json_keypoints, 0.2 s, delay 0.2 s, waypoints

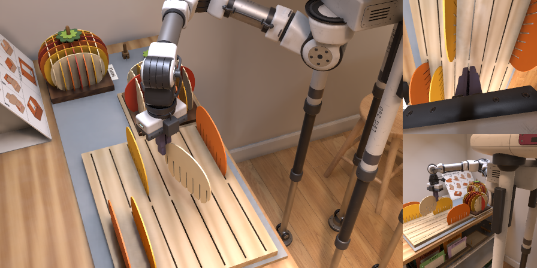R 713 96 179, 0 0 -100, -94 -34 0, 2. Base. Camera 926 902 1016, -26 -68 -69, -94 35 1
{"arm": {"points": [713.3, 96.0, 299.0, 723.7, 100.0, 179.0, 702.9, 92.5, 179.0]}, "base": [0.0, 0.0, 0.000]}

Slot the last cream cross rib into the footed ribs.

{"arm": {"points": [709.7, 30.7, 321.0, 717.8, 36.7, 201.0, 701.4, 23.6, 201.1]}, "base": [0.2, -0.3, 0.001]}
